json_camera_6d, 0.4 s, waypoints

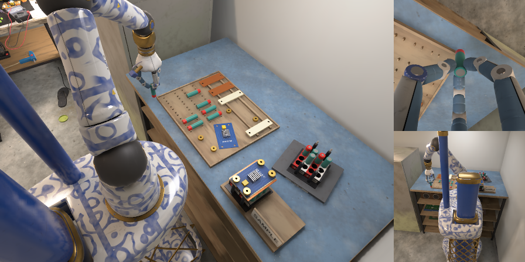R -175 -182 963, -2 62 78, -55 -66 51, 14, tips 0 -14 146, 14 7 147, -14 7 147. Base. Camera 1597, 2 -61 -79
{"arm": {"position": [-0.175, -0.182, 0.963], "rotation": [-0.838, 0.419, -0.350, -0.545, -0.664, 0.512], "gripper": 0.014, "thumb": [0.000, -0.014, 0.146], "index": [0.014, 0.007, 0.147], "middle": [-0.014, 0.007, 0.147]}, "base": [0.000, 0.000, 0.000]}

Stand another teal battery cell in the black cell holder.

{"arm": {"position": [-0.154, -0.216, 0.900], "rotation": [-0.856, 0.396, -0.331, -0.516, -0.679, 0.522], "gripper": 0.000, "thumb": [0.000, -0.009, 0.144], "index": [0.005, 0.003, 0.143], "middle": [-0.005, 0.003, 0.143]}, "base": [0.000, 0.000, 0.000]}
